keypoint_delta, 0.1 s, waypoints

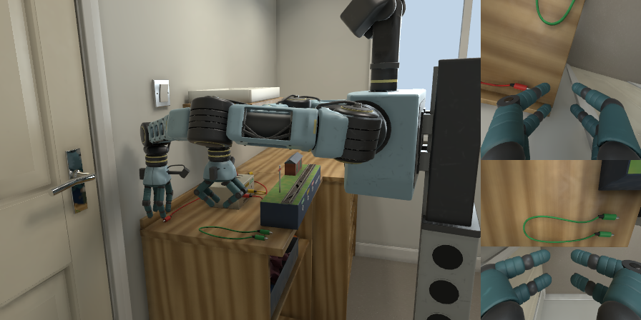R -61 330 905, 0 100 0, 94 0 -34, 24, tips 19 -20 109, 19 20 109, -19 21 109, -19 -20 109. L -242 350 952, -3 100 0, -9 -1 -100, 30, tips 19 23 131, 19 -23 131, -19 -23 131, -19 23 131. Base. Camera 418, -1 21 98, 100 3 0

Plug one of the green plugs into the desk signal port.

R502501500495500501504500501t500500500i500500500m500500500r500499500 L499500499500500496502500505t500500500i500500500m500500500r500500500 B500500500
